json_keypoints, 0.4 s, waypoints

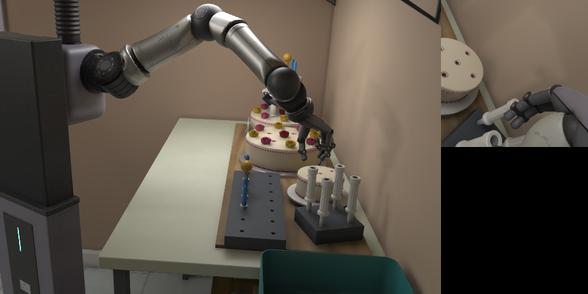R 171 -687 188, 0 0 -100, 77 -64 0, 30, tips 12 18 104, 20 61 105, 5 61 105, -8 34 56. Base. Camera -800 -1044 547, 80 51 -32, 54 -84 3
{"arm": {"points": [170.0, -687.7, 307.7, 151.3, -671.1, 187.6, 189.9, -703.4, 187.7], "thumb": [12.5, 17.8, 104.0], "index": [19.9, 60.6, 105.1], "middle": [5.3, 60.8, 105.5], "ring": [-8.4, 33.9, 55.6]}, "base": [0.0, 0.0, 0.000]}

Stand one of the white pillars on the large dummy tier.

{"arm": {"points": [167.3, -691.0, 295.1, 148.4, -674.1, 175.1, 186.6, -706.8, 175.0], "thumb": [12.6, 17.5, 104.0], "index": [20.6, 60.4, 105.1], "middle": [5.3, 60.7, 105.5], "ring": [-8.4, 33.9, 55.7]}, "base": [0.0, 0.1, 0.000]}
